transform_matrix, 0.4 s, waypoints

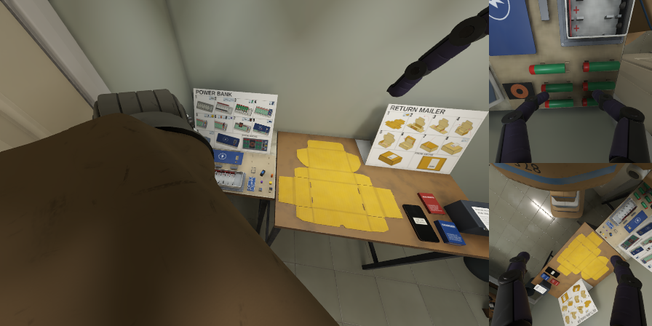R 278 58 600, 0 0 -100, 0 100 0, 126, tips 0 -74 146, 0 74 147. L 65 618 56, -10 7 -99, -63 -78 1, 69, tips 0 43 146, 0 -43 147. Base. Head 60 52. Camera 50 68 684, 30 53 -79, 87 -50 0
right matrix: -1.000 0.000 0.001 0.278 0.000 1.000 0.001 0.058 -0.001 0.001 -1.000 0.600; gripper: 0.126; thumb: 0.000 -0.074 0.146; index: 0.000 0.074 0.147
left matrix: 0.774 -0.626 -0.097 0.065 -0.622 -0.780 0.069 0.618 -0.118 0.007 -0.993 0.056; gripper: 0.069; thumb: 0.000 0.043 0.146; index: 0.000 -0.043 0.147
base: 0.000 0.000 0.000
head: 1.047 0.916

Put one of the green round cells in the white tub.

right matrix: -1.000 0.000 0.000 0.278 0.000 1.000 0.001 0.058 0.000 0.001 -1.000 0.600
left matrix: 0.767 -0.624 -0.146 0.045 -0.613 -0.781 0.119 0.672 -0.189 -0.002 -0.982 0.050; thumb: 0.000 0.044 0.146; index: 0.000 -0.043 0.146
